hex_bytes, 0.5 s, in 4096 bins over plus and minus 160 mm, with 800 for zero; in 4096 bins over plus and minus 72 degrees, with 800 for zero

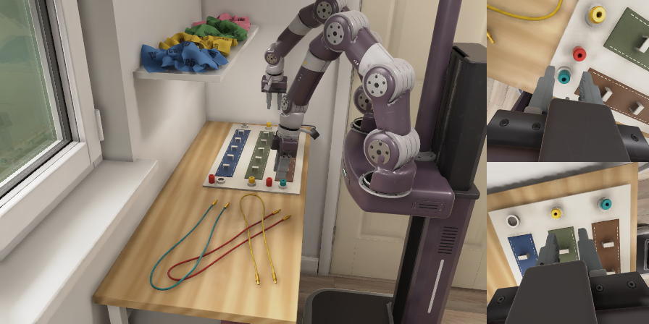R 122 589 1643, 4 96 26, 99 1 -16, 29. L 114 648 1202, -15 99 -2, -11 0 99, 36. Base. Camera 713, 0 46 89, 100 0 0

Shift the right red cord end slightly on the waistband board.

7A186C78E7FE7FD7FFAFCDCC9B088E8528FE6EF9CB800800800
